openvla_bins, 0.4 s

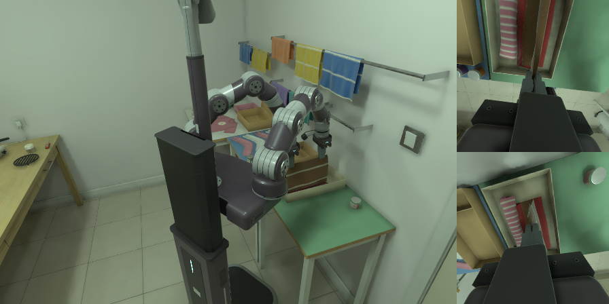R 481 19 1375, 18 83 52, 24 48 -84, 2. L 313 62 1345, 16 84 52, 25 47 -84, 7. Base. Camera 927, -6 -86 -50

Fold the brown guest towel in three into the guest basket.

135 147 121 128 127 130 8 135 147 122 127 127 130 13 128 128 128
